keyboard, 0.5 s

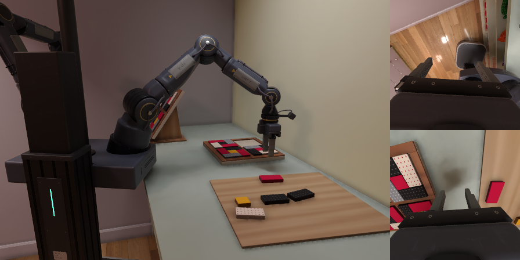R 294 359 1061, 0 100 0, 14 0 -99, 48. L -646 123 1354, 0 100 0, 99 0 -13, 110. Base. Camera 436, 0 25 97, 100 1 0

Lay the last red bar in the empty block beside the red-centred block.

R> a4 f11 s112 e4
